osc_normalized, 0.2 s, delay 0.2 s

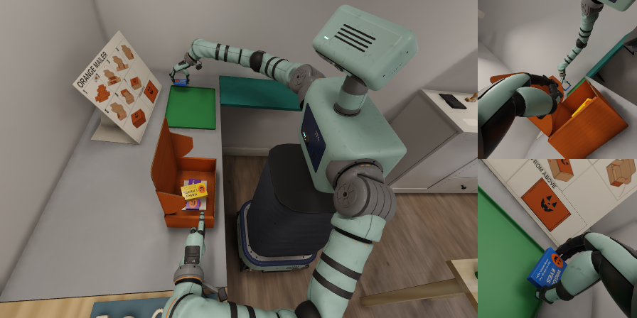R 589 -578 821, 0 0 -100, 100 0 0, 55, tips 13 6 104, 18 73 105, 3 73 105. L 468 237 882, 0 -65 -76, 0 76 -65, 0, tips 27 -66 79, 24 -92 102, 5 -33 53. Base. Camera 454 449 1486, -16 -61 -78, -99 7 14

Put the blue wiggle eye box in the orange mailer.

[-0.102, 0.275, 0.032, -0.010, 0.011, -0.002, 0.01, 0.000, 0.000, 0.000, 0.000, 0.000, 0.000, 0.000, 0.000, 0.000, -0.002, 0.000, 0.001, 0.000, 0.000, 0.000, 1.00, 0.000, 0.000, 0.000, 0.000, 0.000, 0.000, 0.000, 0.000, 0.000, 0.000, 0.000, 0.000]
